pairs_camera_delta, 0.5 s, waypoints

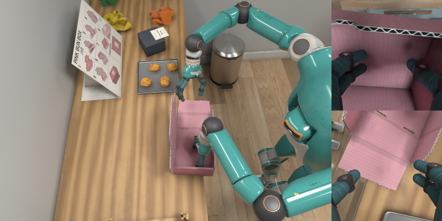R 113 -68 1267, 0 86 50, -90 22 -37, 80, tips 0 -49 146, 12 48 147, -12 48 147. L 130 182 1166, -12 54 83, -2 84 -54, 60, tips 0 39 146, 12 -37 147, -12 -38 147. Base. Camera 1115, -5 -54 -84

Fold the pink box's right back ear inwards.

R: position x=-1 y=-9 z=+20 rotation rx=+3.9 ry=-0.3 rz=-2.4 grip=+1 thumb thumb_x=+0 thumb_y=+0 thumb_z=+0 index index_x=+0 index_y=+0 index_z=+0 middle middle_x=+0 middle_y=+0 middle_z=+0 | L: position x=+1 y=+3 z=+5 rotation rx=+0.2 ry=+0.1 rz=+0.0 grip=+1 thumb thumb_x=+0 thumb_y=+0 thumb_z=+0 index index_x=+0 index_y=+0 index_z=+0 middle middle_x=+0 middle_y=+0 middle_z=+0
